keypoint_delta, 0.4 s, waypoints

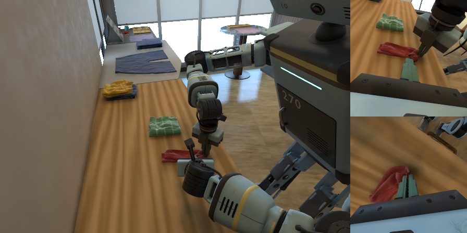R 102 607 656, -2 100 2, 82 3 -58, 4. L 46 553 563, 2 50 87, 100 1 -2, 0. Base. Camera 1445, -2 55 84, 100 4 0

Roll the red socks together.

R467489519551499470545490478 L500500500505500500496500500 B500500500
